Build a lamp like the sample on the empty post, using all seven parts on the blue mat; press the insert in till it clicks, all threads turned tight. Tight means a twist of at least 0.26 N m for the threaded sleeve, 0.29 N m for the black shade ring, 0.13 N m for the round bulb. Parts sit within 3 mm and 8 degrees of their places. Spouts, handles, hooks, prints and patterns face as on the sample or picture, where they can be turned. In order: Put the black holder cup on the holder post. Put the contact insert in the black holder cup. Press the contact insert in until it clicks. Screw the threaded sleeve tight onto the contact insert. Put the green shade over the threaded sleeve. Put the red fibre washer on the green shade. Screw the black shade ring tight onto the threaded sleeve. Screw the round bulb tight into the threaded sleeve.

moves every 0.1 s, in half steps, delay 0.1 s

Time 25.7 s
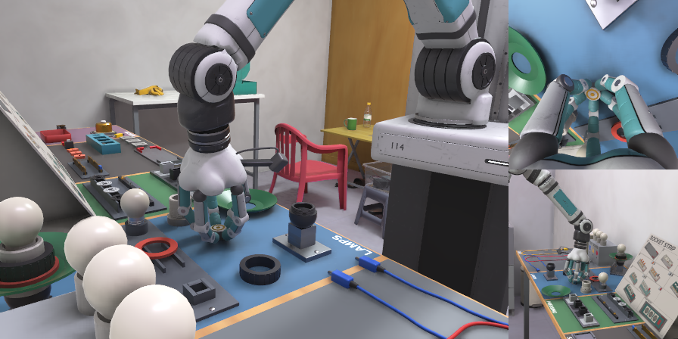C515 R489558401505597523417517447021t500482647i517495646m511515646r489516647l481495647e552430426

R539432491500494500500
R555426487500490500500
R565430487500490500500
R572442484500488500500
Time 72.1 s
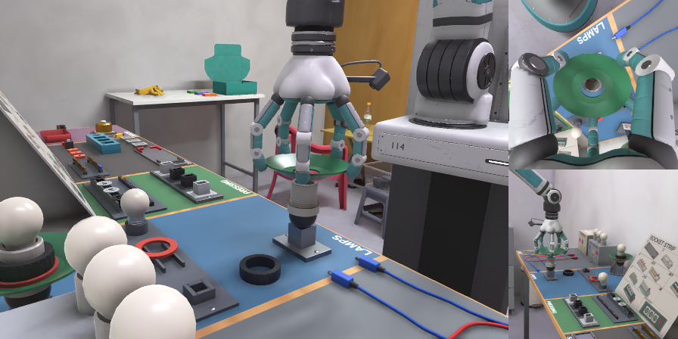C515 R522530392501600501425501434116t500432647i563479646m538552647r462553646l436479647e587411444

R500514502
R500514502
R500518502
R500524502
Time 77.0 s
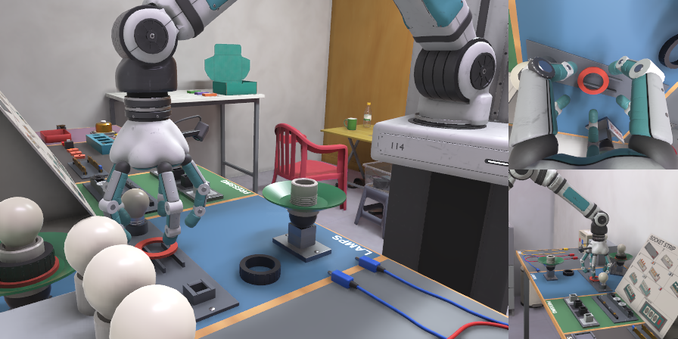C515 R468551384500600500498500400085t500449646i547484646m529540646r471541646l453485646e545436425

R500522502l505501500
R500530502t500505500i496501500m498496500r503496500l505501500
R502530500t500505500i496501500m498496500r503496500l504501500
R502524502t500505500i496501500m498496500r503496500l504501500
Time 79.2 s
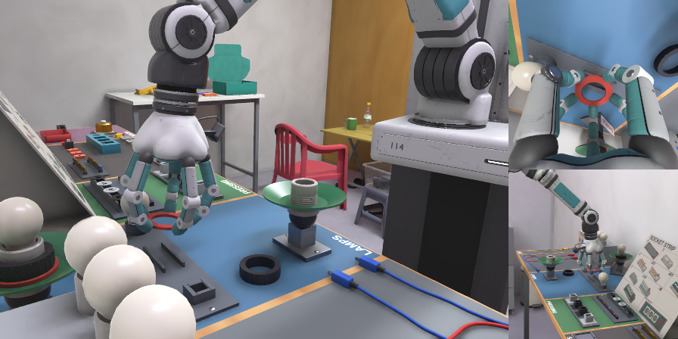C515 R475544386482598491510493401056t500464646i535489646m521530646r479529646l466489646e561422433

R571432514488472535500
R578438515495470527500
R586450516506470509500
R592464517515468493500
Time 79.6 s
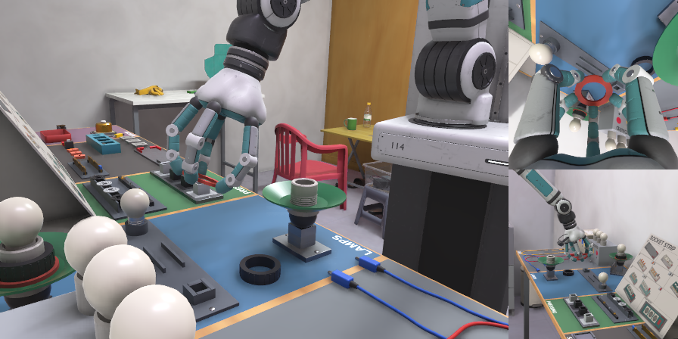C515 R490531388464591479533491406056t500464646i535489646m521530646r479529646l466489646e584412444

R594480516523468478500
R594496516529466469500
R589512513530466464500
R579518511527470467500
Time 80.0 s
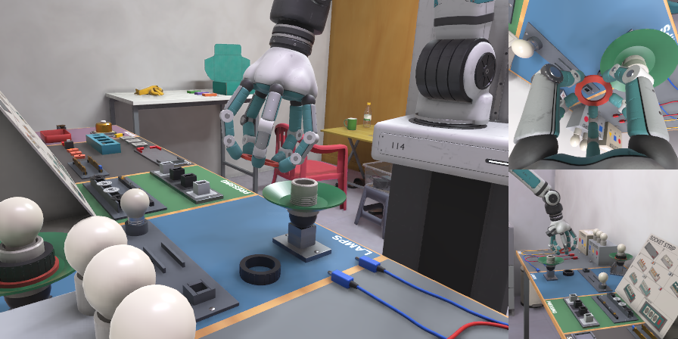C515 R511528391483598488554500416056t500464646i535489646m521530646r479529646l466489646e591410447

R554520509520478474500i484504494l517505493
R529518505513486482500
R513510504
hold
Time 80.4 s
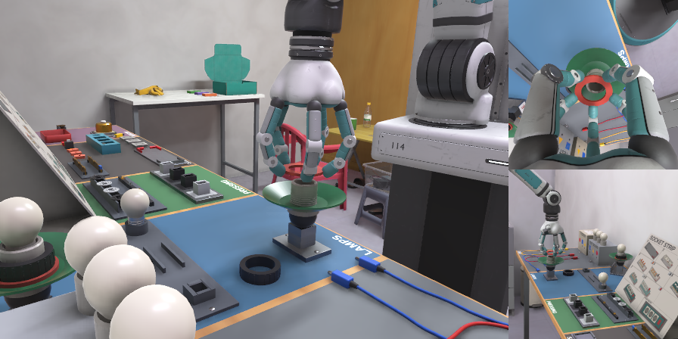C515 R521532393500600500565500424056t500464646i534489646m521530646r479529646l466489646e588411444

hold
hold
R498508502
R500516502
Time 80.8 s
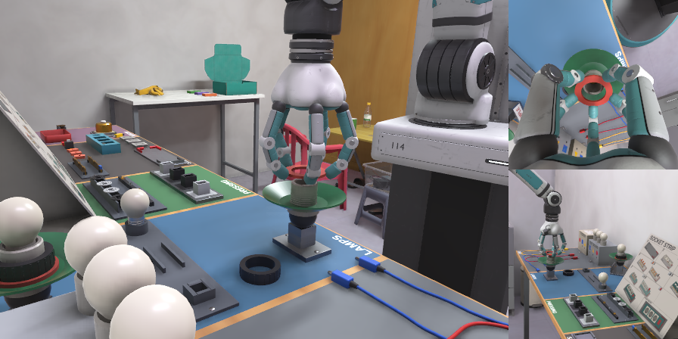C515 R521532393500600500565500424056t500464646i534488646m521529646r479529646l466490646e587411444

R500518502
R500518502
R500522502
R500526502
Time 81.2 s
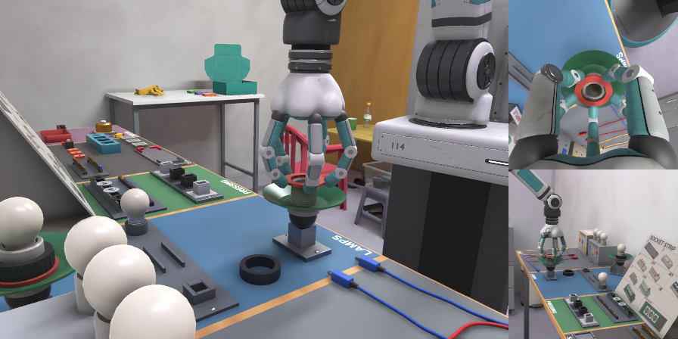C515 R521536393500600500565500424056t500464646i534488646m521529646r479529646l466490646e585412442

R500526502
R500522502
R500514502
hold
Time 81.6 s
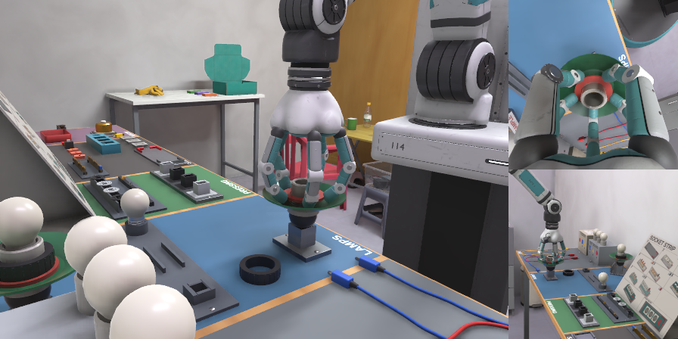C515 R521542393500600500565500424056t500464646i534488646m521529646r479529646l466490646e582412440

hold
R500500502t500507498i492503497m494493497r506492497l509502497
Rt500500499i499500500m499500500r500499500l501500500
Rt500499500i501500500m500501500r500501500l499500500
Rr500501500
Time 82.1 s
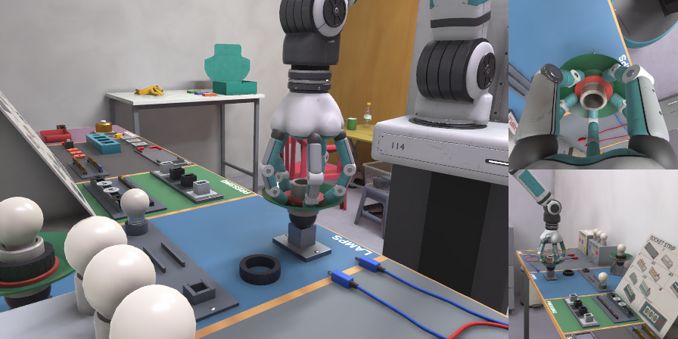C515 R522542393500600500565500424058t500464646i535488646m522530646r479530646l465489646e582412440

R500500502t500499501m501500500r499501500l499500500
R500498502t500498500i501499500m501501500
R500496502t500494500i505498500m503504500r497504500l495498500
R500492502t500492500i506498500m504505500r496505500
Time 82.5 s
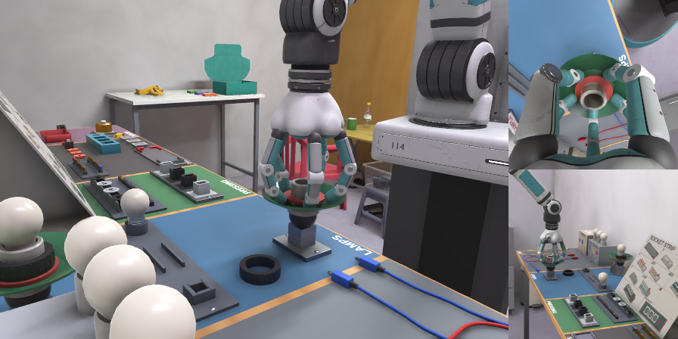C515 R522541393500600500565500424060t500463646i537488646m523531646r478531646l464489646e583412440

R498478502t500492500i504499500m504506500r496506500
R496462499500498500500t500494501m502502500r498503500l498499500
R485448482502488500500t500500501r499500500l499499500
R469446461504478497500r500499500
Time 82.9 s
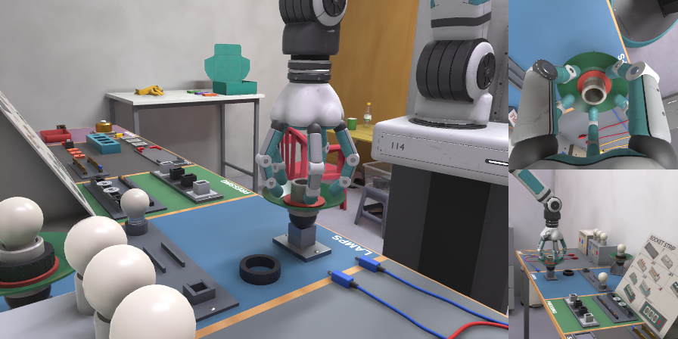C515 R521536392500600500567500425074t500454646i541486646m526536646r474536646l459487646e585412442

R447464436505472495500
R434490420505468493500
R431524418503466493500
R441552427503466495500
